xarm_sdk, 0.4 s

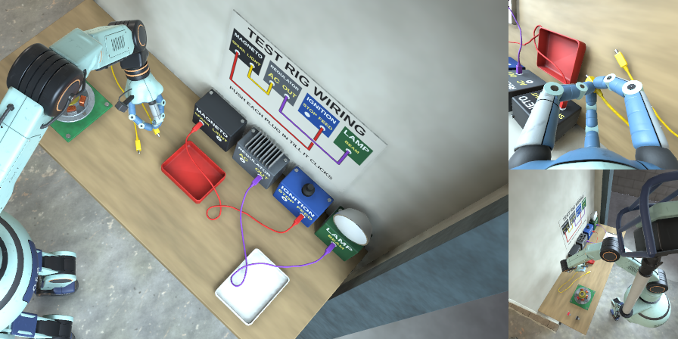R 353 361 73, 26 -51 -82, -44 69 -57, 3, tips 0 -6 139, 12 2 142, -11 2 142. Base. Camera 361 -276 1476, 16 34 -92, 99 -4 16
arm.set_servo_cartesian([353.3, 361.3, 72.6, -145.0, -2.3, -149.3])
arm.set_gripper_position(19)
arm.move_thumb(0.0, -5.7, 139.5)
arm.move_index(11.7, 2.1, 142.3)
arm.move_middle(-11.0, 2.4, 142.1)
base.move(0.0, 0.0, 0.0)

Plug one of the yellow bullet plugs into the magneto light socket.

arm.set_servo_cartesian([364.9, 351.9, 87.2, -153.9, -2.4, -134.4])
arm.set_gripper_position(87)
arm.move_thumb(0.0, 7.2, 130.6)
arm.move_index(-17.3, -8.9, 119.3)
arm.move_middle(16.4, -9.2, 120.6)
